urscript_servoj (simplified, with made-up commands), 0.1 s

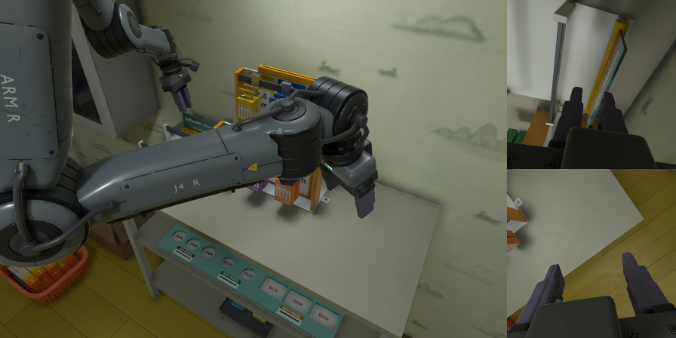R joints -22 -4 10 121 -20 -78 9, 366 -270 323, 34 0 -94, -1 -100 0, 68. L joints 15 -4 61 65 14 -76 48, 352 472 139, 12 -22 -97, 86 50 0, 22. Torso joints 738. Base. Camera 1 -551 753, 40 65 -65, 85 -53 -1
right: servoj([-0.3915, -0.0780, 0.1831, 2.1195, -0.3426, -1.3644, 0.1548])
right: rq_move(70)
left: servoj([0.2694, -0.0767, 1.0720, 1.1423, 0.2357, -1.3283, 0.8381])
left: rq_move(195)
set_torso([0.738])
set_base([0.000, 0.000, 0.0000])

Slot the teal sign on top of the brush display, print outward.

right: servoj([-0.3925, -0.0752, 0.1819, 2.1200, -0.3414, -1.3651, 0.1559])
left: servoj([0.2686, -0.0789, 1.0748, 1.1447, 0.2343, -1.3280, 0.8369])
set_base([0.000, 0.012, -0.0540])
